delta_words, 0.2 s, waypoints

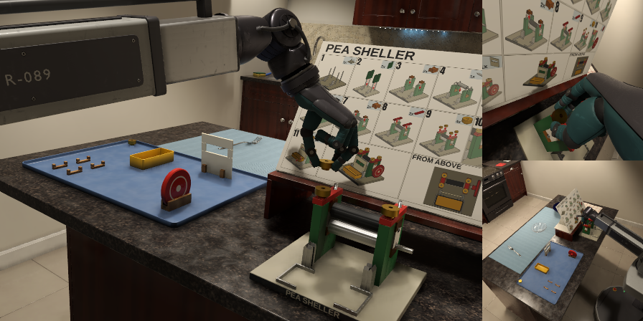R 163 211 734, -2 100 0, 99 2 -12, 18, tips 15 31 121, 24 63 123, 6 64 123, -8 29 70, -16 29 62. Base. Camera 381, 2 29 96, 100 -7 0

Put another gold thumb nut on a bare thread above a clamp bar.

R right 17 down 7 near 19 ccw 1 close 15t502513496i499493498m501493497r500500498l501500502
